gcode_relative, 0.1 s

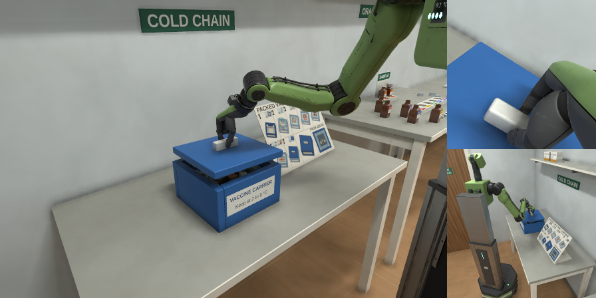R 467 -382 215, 10 6 -99, 50 -87 0, 8, tips 16 30 124, 15 61 125, 7 45 63, -11 43 56. Base. Camera 560 460 548, -9 -92 -39, -99 12 -4

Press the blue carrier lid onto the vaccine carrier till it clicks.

G91 G1 X0.4 Y0.1 Z2.4 A-0.2 B0.1 C0.3 S0.0
